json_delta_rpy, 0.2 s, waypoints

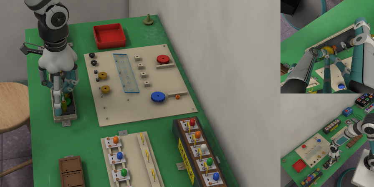R 404 24 55, 0 0 -100, 98 -21 0, 9, tips 0 -13 147, 102 -33 138, 8 10 146, -7 10 146, -102 -33 138. Base. Camera 64 -922 904, 41 63 -66, 85 -53 1

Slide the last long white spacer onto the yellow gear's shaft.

{"arm": {"position": {"x": 0.0, "y": 0.3, "z": 1.7}, "grip": 0.07, "thumb": {"thumb_x": 0.0, "thumb_y": -0.6, "thumb_z": -0.3}, "index": {"index_x": -0.1, "index_y": -0.1, "index_z": 0.1}, "middle": {"middle_x": 0.2, "middle_y": 0.9, "middle_z": -0.2}, "ring": {"ring_x": -0.2, "ring_y": 0.8, "ring_z": -0.3}, "little": {"little_x": -0.9, "little_y": -0.2, "little_z": -0.4}}}
